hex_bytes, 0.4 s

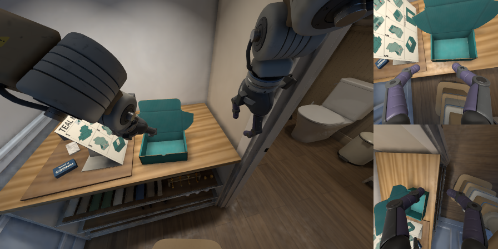R 162 237 285, 11 95 30, 27 27 -93, 46, tips 0 -32 146, 0 31 147. L -171 308 307, -17 83 54, 98 12 13, 68, tips 0 43 146, 0 -42 146. Base. Head 1 40. Camera 585, 0 65 76, 100 0 0

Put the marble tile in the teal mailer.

7EC7E78047FC8057FEA1580080080080080080080A7EB8168008008007588008008008008008008B2A72687800800
